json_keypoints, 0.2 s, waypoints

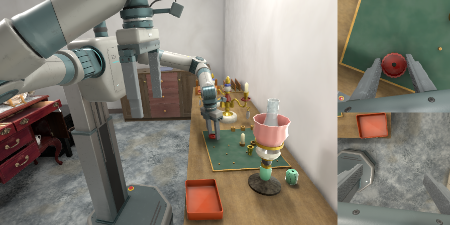R 454 -480 441, 0 0 -100, 0 -100 0, 128. L 574 106 35, 9 9 -99, 70 -71 0, 51. Base. Camera 638 -913 594, -28 89 -37, 96 26 -9
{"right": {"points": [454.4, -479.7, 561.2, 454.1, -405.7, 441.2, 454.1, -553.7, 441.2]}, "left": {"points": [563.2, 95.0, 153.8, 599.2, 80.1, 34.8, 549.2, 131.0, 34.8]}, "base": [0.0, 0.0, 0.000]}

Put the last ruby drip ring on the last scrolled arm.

{"right": {"points": [454.2, -479.7, 561.3, 453.9, -405.9, 441.2, 453.9, -553.9, 441.3]}, "left": {"points": [568.0, 124.9, 206.0, 600.1, 113.8, 86.9, 557.1, 157.5, 87.0]}, "base": [-0.1, 0.0, 0.000]}
